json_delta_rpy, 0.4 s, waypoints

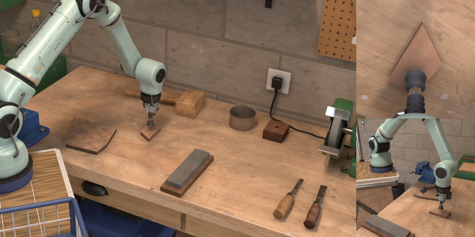R 505 -566 35, 0 0 -100, 0 100 0, 40. Camera -1161 -51 1084, 81 -30 -51, -33 -94 4

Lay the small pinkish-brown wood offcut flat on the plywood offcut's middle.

{"arm": {"position": {"x": 0.6, "y": 0.8, "z": -23.4}, "rotation": {"roll": -0.1, "pitch": 0.0, "yaw": 0.0}, "grip": 0.00}}
